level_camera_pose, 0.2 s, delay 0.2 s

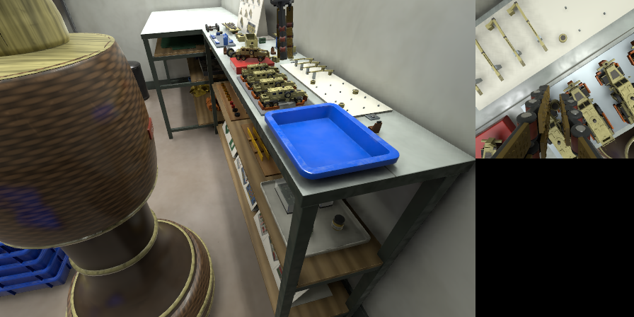R 129 185 724, 11 99 -4, -31 0 -95, 13. Base. Camera 1052, -2 62 78, 100 4 0
R532546431511599496469500405013 B500500500

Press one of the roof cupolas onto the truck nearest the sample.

R523546434511599500499500400007
